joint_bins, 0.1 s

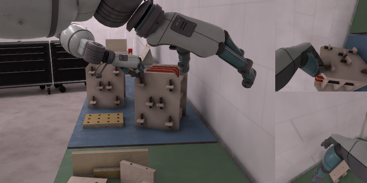R joints 117 61 -105 84 67 -40 97, 905 -433 448, 47 51 -72, 73 -69 -1, 119, tips 21 -14 152, 34 129 154, 9 130 155. L joints 99 54 -104 109 6 -71 51, 806 332 284, 46 63 -62, -89 34 -31, 0, tips 21 -44 153, 26 -67 155, 9 -55 79. Torso joints 541. Base. Camera 704 -1005 565, 7 96 -26, 100 -7 -1

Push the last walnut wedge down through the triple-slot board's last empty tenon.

128 128 128 128 128 128 128 255 128 128 128 128 128 128 128 128 128 126 126 127 128 119 120 134 0 128 128 128 128 128 128 128 128 128 128 128 128 128
